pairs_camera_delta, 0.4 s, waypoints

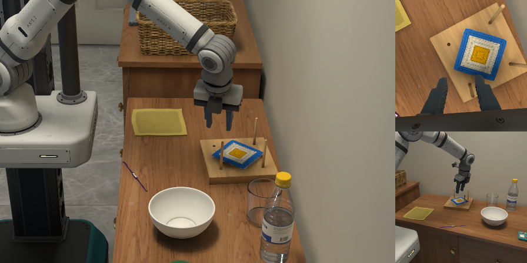R 54 -20 1648, 4 69 72, 97 15 -21, 40. Camera 1773, 4 -86 -52

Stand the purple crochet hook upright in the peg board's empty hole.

position x=-125 y=+23 z=-25 rotation rx=+15.8 ry=-18.6 rz=-11.9
